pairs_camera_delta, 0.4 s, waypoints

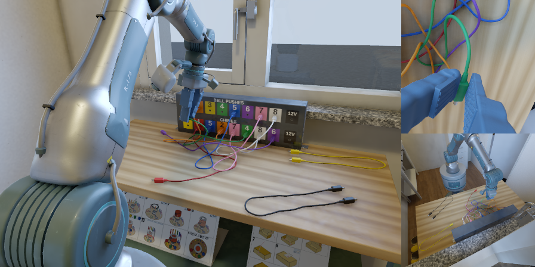R -50 -53 939, -19 92 34, -56 18 -81, 11. Base. Camera 460, -3 -91 -40

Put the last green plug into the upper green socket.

position x=+36 y=-22 z=+11 rotation rx=+1.5 ry=+28.4 rz=+11.7 grip=-11 | base forward=+0 left=+0 turn_left=+0.0
